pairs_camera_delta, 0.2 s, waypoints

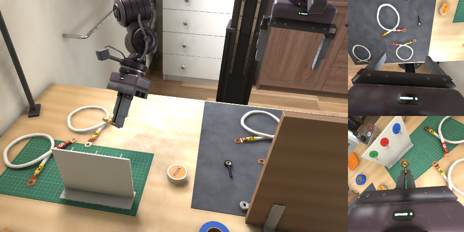R -140 15 681, -28 96 1, -70 -21 68, 5. L 248 -125 599, -2 77 63, -95 -21 22, 110. Camera 555, 2 -77 -63

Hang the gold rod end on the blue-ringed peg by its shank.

R: position x=-25 y=+5 z=-8 rotation rx=-9.2 ry=-13.6 rz=+2.0 grip=-4 | L: position x=-1 y=+0 z=+0 rotation rx=-0.1 ry=+0.0 rz=+0.0
